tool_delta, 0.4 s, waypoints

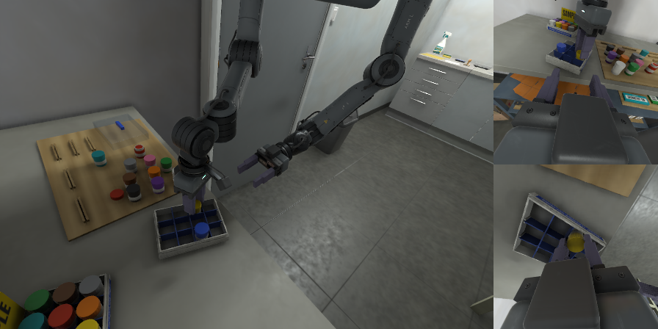R -72 479 398, 0 100 0, 39 0 92, 33. L 70 448 497, -74 21 -64, -66 0 75, 60. Base. Camera 527, 9 63 77, 99 -14 0

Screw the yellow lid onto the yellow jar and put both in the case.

R500500500500500500510 L500500500500500500500 B500500500
